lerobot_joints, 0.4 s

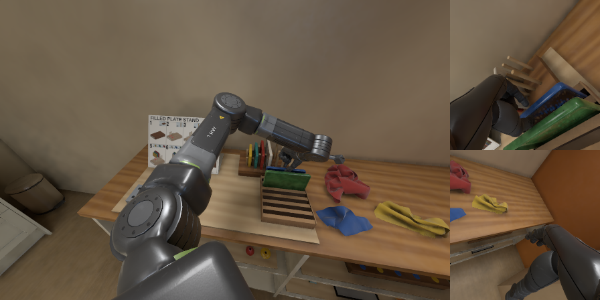R joints 110 49 -92 109 -106 79 -118, 503 -190 312, 0 0 -100, 100 0 0, 96, tips 15 -12 123, 21 106 124, 4 106 125, -13 107 122, -28 104 102. L joints 105 44 -120 91 62 -88 96, 527 368 145, -18 19 -97, -64 -77 -3, 8, tips 15 -31 124, 15 -63 125, 7 -44 74, -10 -40 66, -21 -39 60. Torso joints 326. Base. Head 60 36. Camera 47 76 613, 40 70 -59, 86 -51 -2
{"right_j1.pos": 110.5, "right_j2.pos": 48.8, "right_j3.pos": -92.3, "right_j4.pos": 108.6, "right_j5.pos": -106.1, "right_j6.pos": 79.2, "right_j7.pos": -118.5, "right_grip.pos": 100, "right_thumb_x.pos": 14.9, "right_thumb_y.pos": -12.0, "right_thumb_z.pos": 123.1, "right_index_x.pos": 21.1, "right_index_y.pos": 105.6, "right_index_z.pos": 124.2, "right_middle_x.pos": 3.9, "right_middle_y.pos": 106.3, "right_middle_z.pos": 125.3, "right_ring_x.pos": -12.5, "right_ring_y.pos": 106.7, "right_ring_z.pos": 121.6, "right_little_x.pos": -28.1, "right_little_y.pos": 104.4, "right_little_z.pos": 102.2, "left_j1.pos": 104.8, "left_j2.pos": 44.0, "left_j3.pos": -119.9, "left_j4.pos": 90.9, "left_j5.pos": 61.9, "left_j6.pos": -87.8, "left_j7.pos": 95.8, "left_grip.pos": 8, "left_thumb_x.pos": 14.8, "left_thumb_y.pos": -30.5, "left_thumb_z.pos": 124.2, "left_index_x.pos": 15.3, "left_index_y.pos": -63.4, "left_index_z.pos": 125.2, "left_middle_x.pos": 6.6, "left_middle_y.pos": -43.6, "left_middle_z.pos": 74.4, "left_ring_x.pos": -9.6, "left_ring_y.pos": -40.1, "left_ring_z.pos": 65.7, "left_little_x.pos": -21.4, "left_little_y.pos": -39.2, "left_little_z.pos": 59.6, "t1.pos": 326.5, "forward.pos": 0.0, "left.pos": 0.0, "turn_left.pos": 0.0, "pan.pos": 59.6, "tilt.pos": 35.8}

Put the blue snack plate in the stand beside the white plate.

{"right_j1.pos": 110.5, "right_j2.pos": 48.8, "right_j3.pos": -92.3, "right_j4.pos": 108.6, "right_j5.pos": -106.1, "right_j6.pos": 79.2, "right_j7.pos": -118.5, "right_grip.pos": 100, "right_thumb_x.pos": 14.9, "right_thumb_y.pos": -12.0, "right_thumb_z.pos": 123.1, "right_index_x.pos": 21.1, "right_index_y.pos": 105.6, "right_index_z.pos": 124.2, "right_middle_x.pos": 3.9, "right_middle_y.pos": 106.3, "right_middle_z.pos": 125.3, "right_ring_x.pos": -12.6, "right_ring_y.pos": 106.7, "right_ring_z.pos": 121.6, "right_little_x.pos": -28.2, "right_little_y.pos": 104.3, "right_little_z.pos": 102.2, "left_j1.pos": 104.4, "left_j2.pos": 44.0, "left_j3.pos": -120.0, "left_j4.pos": 91.1, "left_j5.pos": 61.7, "left_j6.pos": -87.6, "left_j7.pos": 96.2, "left_grip.pos": 0, "left_thumb_x.pos": 15.3, "left_thumb_y.pos": -35.0, "left_thumb_z.pos": 124.3, "left_index_x.pos": 15.3, "left_index_y.pos": -57.9, "left_index_z.pos": 125.3, "left_middle_x.pos": 6.5, "left_middle_y.pos": -43.7, "left_middle_z.pos": 74.6, "left_ring_x.pos": -9.7, "left_ring_y.pos": -40.1, "left_ring_z.pos": 65.9, "left_little_x.pos": -20.9, "left_little_y.pos": -39.1, "left_little_z.pos": 59.2, "t1.pos": 326.5, "forward.pos": 0.0, "left.pos": 0.0, "turn_left.pos": 0.0, "pan.pos": 59.6, "tilt.pos": 35.8}
